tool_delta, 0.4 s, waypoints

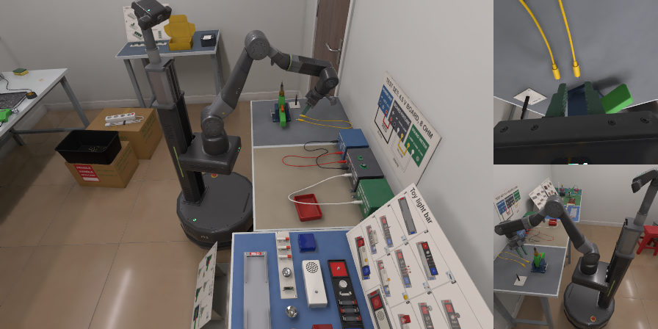R 263 827 1280, -38 89 23, -51 0 -86, 26. Base. Camera 1699, -4 68 73, 100 6 0

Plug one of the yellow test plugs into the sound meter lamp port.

R510502557496500494500 B500500500
